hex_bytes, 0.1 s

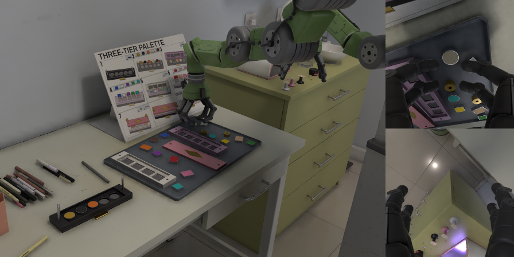R 425 512 1523, 0 100 0, -100 0 -2, 126, tips 18 -74 147, 18 74 147, -18 74 147, -18 -74 147. L 55 670 1411, 7 99 -11, 86 0 52, 30, tips 18 23 130, 18 -23 131, -18 -23 130, -18 23 131. Base. Camera 695, 3 44 90, 100 -6 0

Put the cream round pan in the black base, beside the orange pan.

8008008008008008000008008008008008008008008008008008008008087F782D800800800C49800800800800800800800800800800800800800800800
